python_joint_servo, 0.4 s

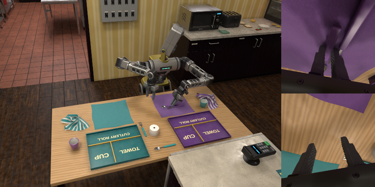R joints 139 49 -125 100 -60 90 -79, 424 -261 153, 0 0 -100, 87 49 0, 50. L joints 82 22 -79 101 89 -76 -13, 408 -43 17, 0 -40 -91, 100 -1 0, 13. Torso joints 290. Base. Camera 1708 -798 1178, -77 27 -58, 30 95 4
right.servo_j([2.421, 0.861, -2.184, 1.742, -1.049, 1.570, -1.373])
right.gripper.move(0.050)
left.servo_j([1.423, 0.385, -1.381, 1.770, 1.553, -1.322, -0.220])
left.gripper.move(0.013)
torso.move(0.290)
base.move(0.000, 0.000, 0.000)

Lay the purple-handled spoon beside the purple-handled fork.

left.gripper.move(0.028)
